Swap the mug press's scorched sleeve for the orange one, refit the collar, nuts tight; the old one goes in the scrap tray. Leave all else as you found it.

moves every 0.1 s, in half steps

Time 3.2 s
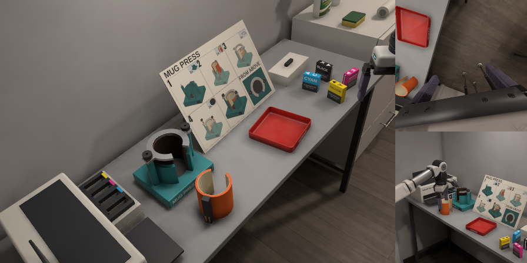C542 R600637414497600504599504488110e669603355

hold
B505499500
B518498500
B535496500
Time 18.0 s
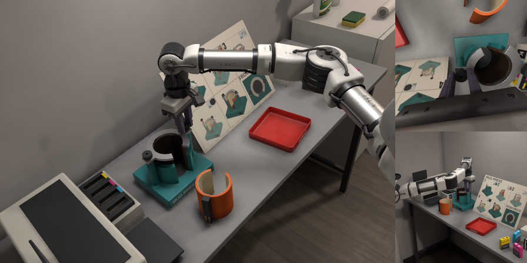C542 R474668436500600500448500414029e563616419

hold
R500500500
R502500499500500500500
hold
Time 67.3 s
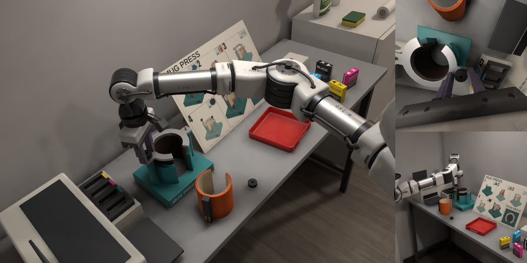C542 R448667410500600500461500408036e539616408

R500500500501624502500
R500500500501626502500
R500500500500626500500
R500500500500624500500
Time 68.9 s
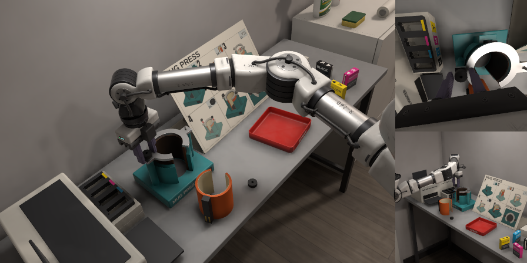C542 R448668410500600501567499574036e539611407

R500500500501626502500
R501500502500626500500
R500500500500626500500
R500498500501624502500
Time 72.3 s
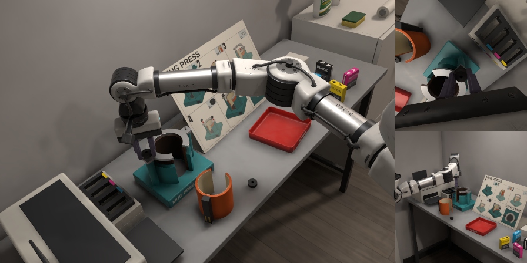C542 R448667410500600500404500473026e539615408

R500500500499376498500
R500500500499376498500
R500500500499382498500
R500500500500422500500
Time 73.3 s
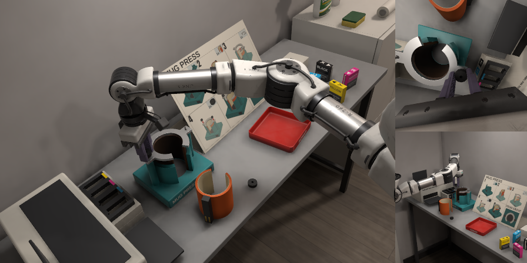C542 R448667410500600500471500404026e539616408

R502462496500508500500
R509458480500534500500
R517472463500566500500
R522484450500590500500
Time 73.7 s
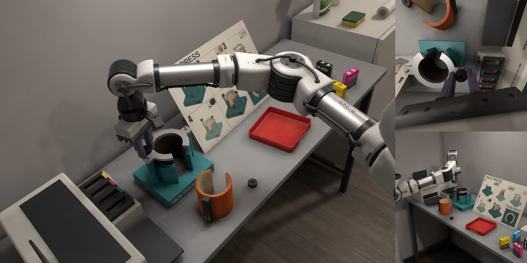C542 R451659405500600500443500418026e540612408

R526492445500602500500
R529496441500608500500
R529500441500608500500
R527510442500608500500
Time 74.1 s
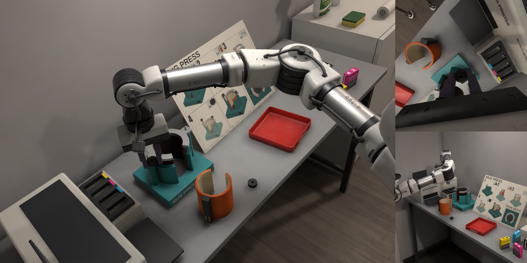C542 R456659393500600501403500478026e545609410

R525526446500608500500e512502507
R522554450500606500500e510514508
R519580459500598500500e508526509
R514604477500574500500e504542509
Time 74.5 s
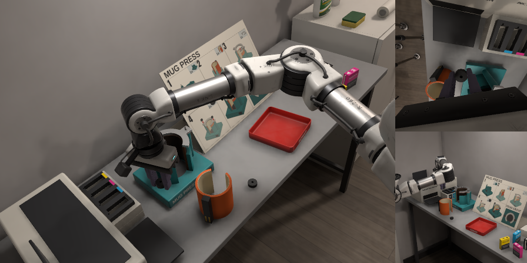C542 R460671384500600500411500546026e547611411

R506616491498552501500
R502622499498538501500
R500620500501532502500
R500602500501526502500
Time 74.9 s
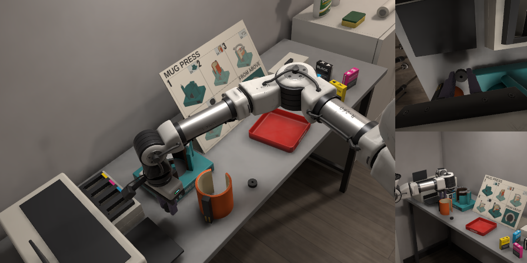C542 R461695383500600500426500568026e546622413

R500582500501520502500
R500554500500512500500
R500534500500506500514
R500516500
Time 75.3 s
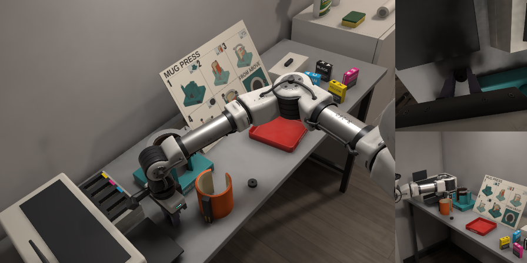C542 R461705383500600500432500573026e545628412

hold
hold
hold
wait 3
R500480500501502502500
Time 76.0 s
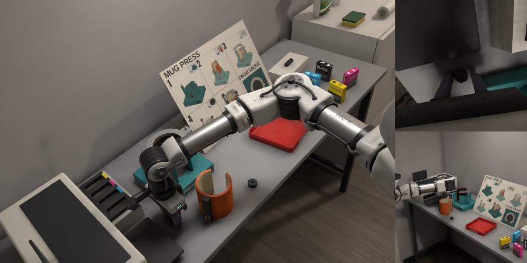C542 R461706383500600500432500573040e545629412

R498456501502508503518
R496424505509526511500
R494408509516546521500
R493398512518562529500
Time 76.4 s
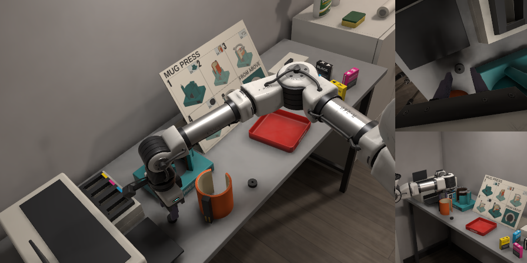C542 R460693384493600507446491584050e548620413

R491400513517566534500
R491402515515566538500e528442503
R490408518512566540500e525454503
R487418528507566543500
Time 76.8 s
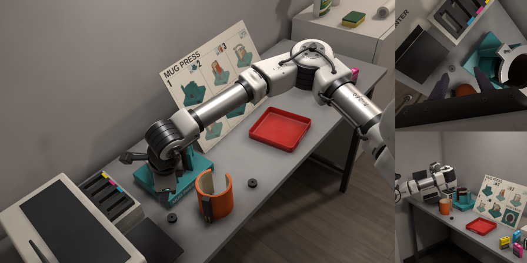C542 R459673387475594524493474596058e554608414

R483430537506564546500
R481448548504560550500
R479462559500558552500
R476482573497554554500
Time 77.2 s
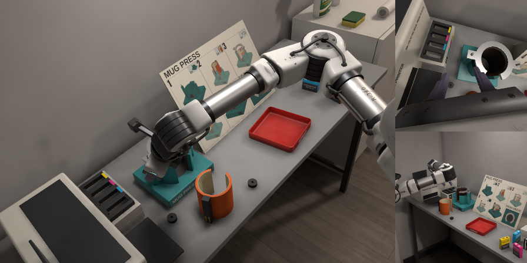C542 R455661396459582540543478588058e559605416

R474496578496548553500
R480506568496536541500
R484508549498524530500
R490506525499512517500
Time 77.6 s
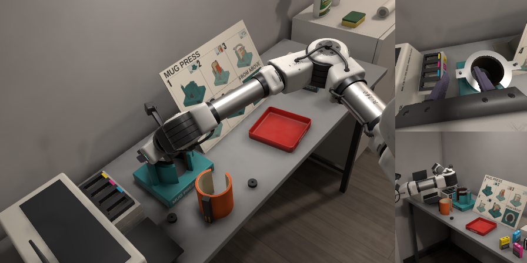C542 R450661410448569550568498573058e563612418

R497504509500506507500
hold
hold
hold
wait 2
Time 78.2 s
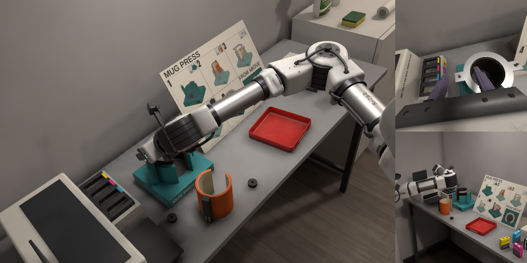C542 R450662411448568552570500571058e563614419

R497514502
R493528507
R489536509500498500500
R489530509
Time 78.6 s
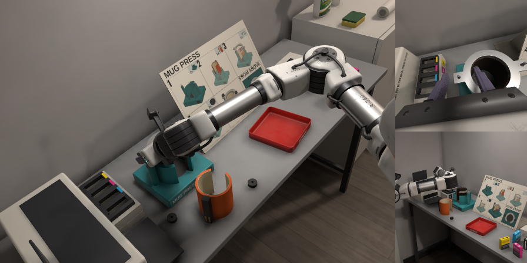C542 R448667412447568551570500572058e562616419

R494520506
hold
hold
R500498500500500500460
R500498500500500500460
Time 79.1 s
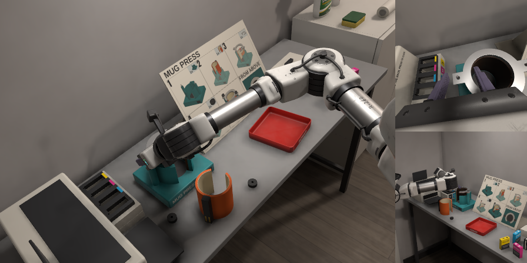C542 R448669413447568551570500572058e562618419

R500500500500500500460
hold
R500500500500500500460
R500500500500500500460
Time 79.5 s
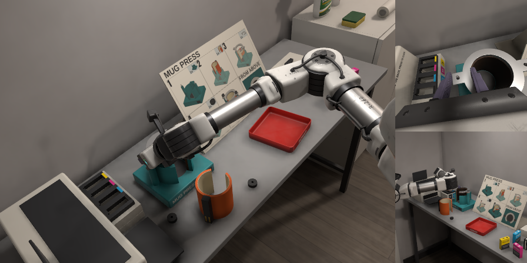C542 R448669413447568551570500572042e562618419

R500500500500500500490
R500500500500500500490
R500500500500500500490
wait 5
R500490500
R500480500
R500468500
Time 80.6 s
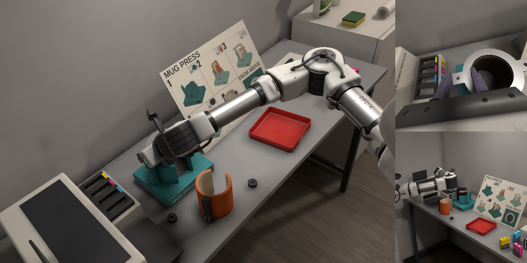C542 R448667413447568551570500572042e562617419

R503464501
R517462504500498500500
R536468508499494498500
R571480514499490498500
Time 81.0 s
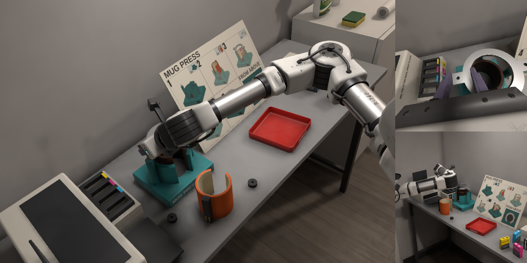C542 R451660413447568550568500573042e566614419

R603492519499486498500e621488517
R622498523499482498500e648492512
R627498523501482497500e658494501
R628500522501482497500e658500486
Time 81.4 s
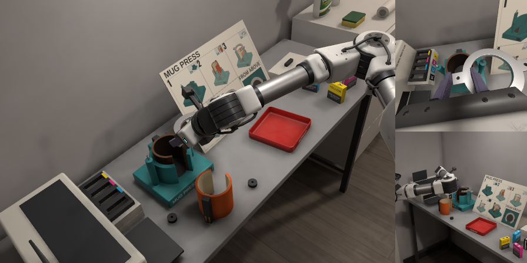C542 R474658418442569544560500580042e594612422

R626508521500482500500e660500471
R614532522500484500500e646518465
R596564519500486500500e618540465
R560598511e572566479
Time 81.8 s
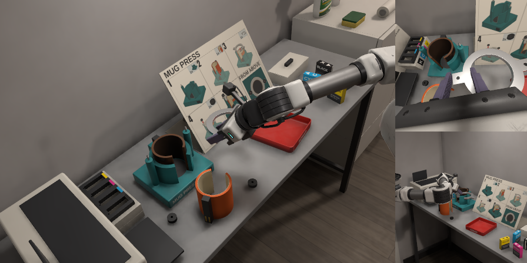C542 R497665422437568538551499586042e622616415

R527620504500496500500e527584494
R506630498
R502626499e496594498
R503610498e498580494
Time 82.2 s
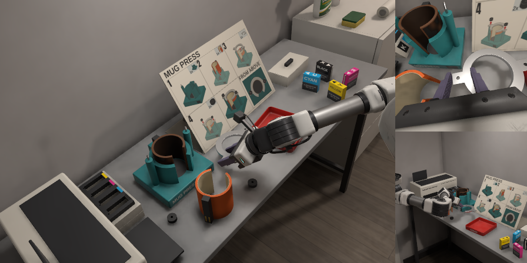C542 R500689423437568536549499587042e626634414

R502588499
R502558499
R500536500500500500515
R500516500
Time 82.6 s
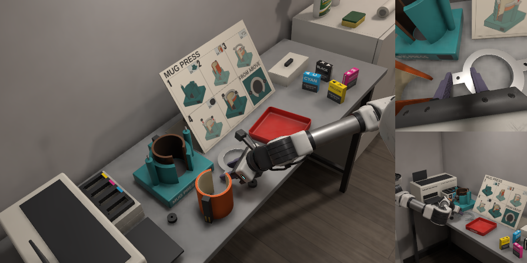C542 R500703423437568536549499587042e626644413

hold
hold
R498506497
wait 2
R498482497
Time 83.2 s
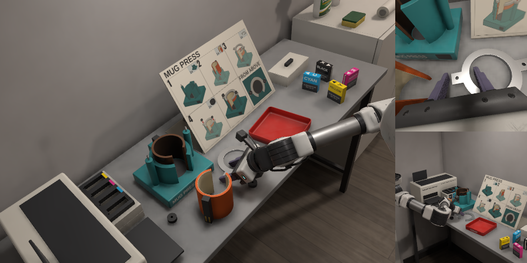C542 R500703423436568537550499587056e626645412

R496454498499498498467e493454512
R491416501501494497500e492418517
R488392503499490498500e493394514
R484376505499486498500
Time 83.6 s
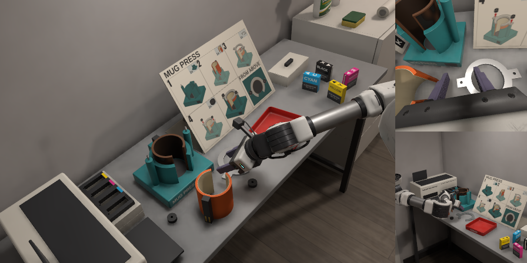C542 R499689423436569534546499589057e625631415

R477374505500484500500
R462380511500482500500e483390499
R443394515498480501500e461404502
R416426525498478501500
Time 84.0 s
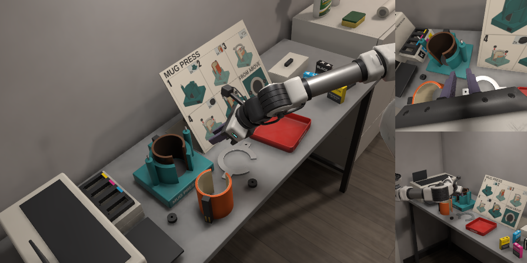C542 R492665425432569526535499594023e621609415

R395462532499476503500
R385496539499478503500
R391514537500482504500
R416520528502486503500
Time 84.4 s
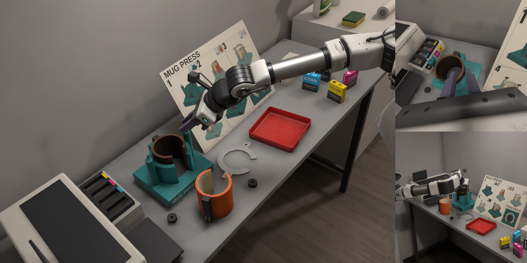C542 R470661431428568515520500598023e602609420

R442516521501492502500
R472510511500496500500
R489504505
hold
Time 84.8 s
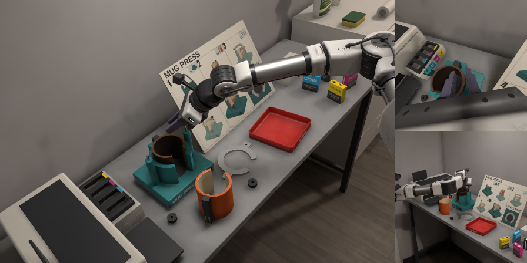C542 R462663434427568512516500599023e595613422

R500502500
hold
hold
hold
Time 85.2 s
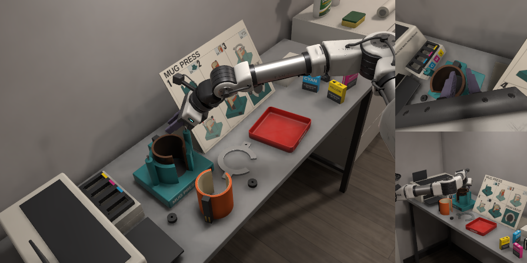C542 R462663434427568512516500599023e595613422

R496518500
R491534501
R493544500
R498538501501500502500
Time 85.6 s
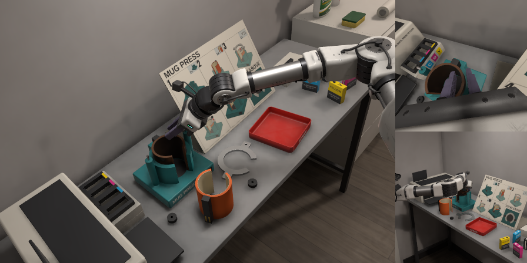C542 R461670434427568512516500599023e593616422

R500524500
R500508500
hold
R501500502500500500476
hold
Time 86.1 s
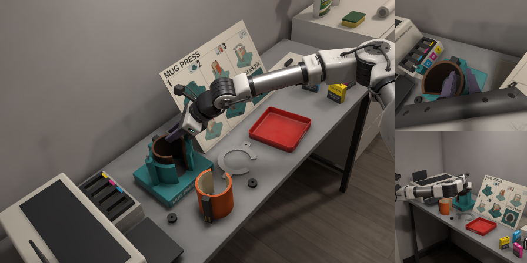C542 R461672434427567512516500599023e593618422

hold
hold
hold
hold
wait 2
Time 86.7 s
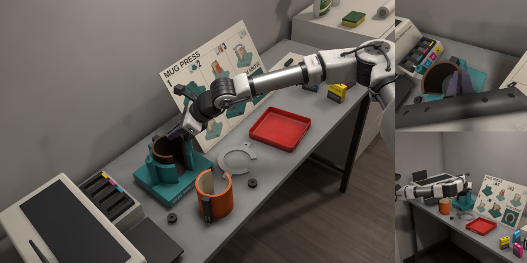C542 R461672435427567512516500599007e593618422

R499476498
R499450498e502466496
R500424500
R500416500
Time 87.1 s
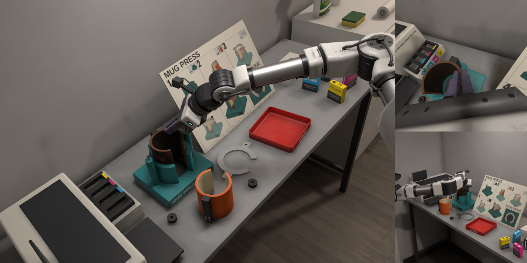C542 R461664434427567512516500599007e594613422

R500408500
R500402500
R500394500
R507394503499504498500
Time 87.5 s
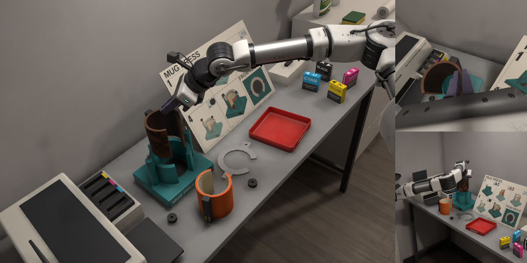C542 R461645434427567512516500599007e594604420

R541416516497516495500
R583450532493532490500e554458480
R616480544492544488500e575476480
R627496546494548487500e582498483
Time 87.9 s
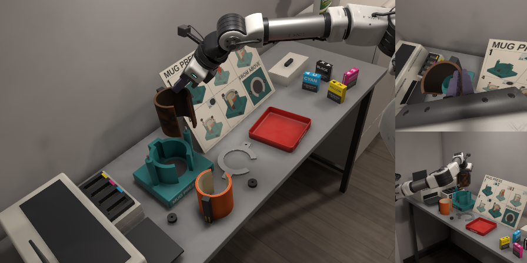C542 R475633440434572523534502594007e603596416

R634504549495552489500e586498478
R634508549496554491500e580510480
R635506551498554494500e578504473
R634506549502554496500e578494466
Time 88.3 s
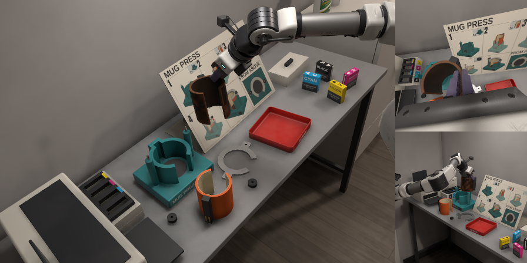C542 R501633450451577542565500576007e620596412

R636508548504554500500e578498462
R635510546508552502500e576522467
R633522547509548503500e576534467
R627534546510542505500
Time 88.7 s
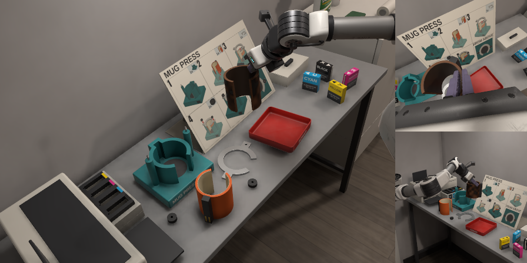C542 R528636459469574560588498548007e635599404

R620554542509536506500
R609570537509528506500
R593586530506518506500
R576594525504510502500
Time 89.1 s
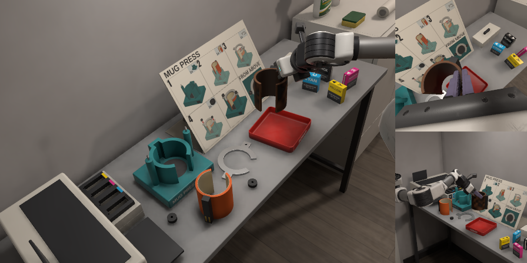C542 R551649467479569570596499529007e649608397

R553580516
R534558509500502500500
R517530504
hold
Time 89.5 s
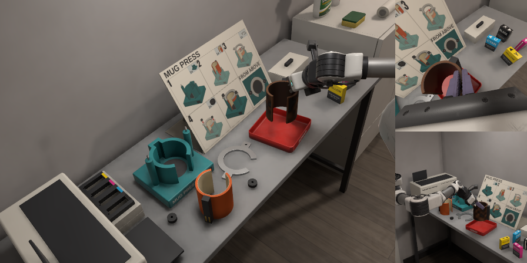C542 R559662470481568570596499527007e654616394

R501500502
R500498500
R500498500501500502500e501492497
Re499494498
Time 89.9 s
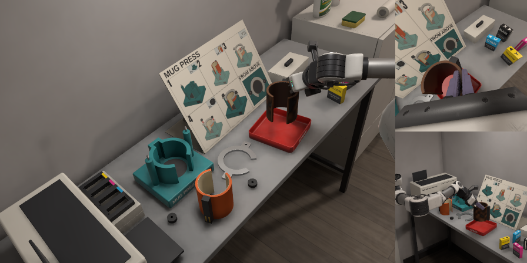C542 R559662470481568571596499527007e654616394

hold
hold
hold
R499516498
R499534498502500499500
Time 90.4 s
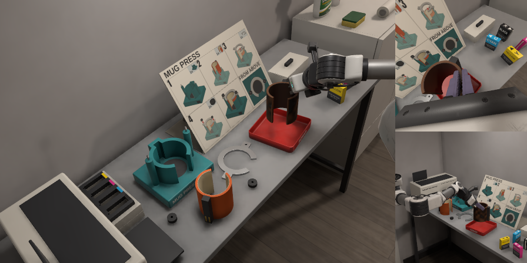C542 R559664470481568571596499527007e654616394

R500554500
R500564500502500499500
R502562499502500499500
R501550497
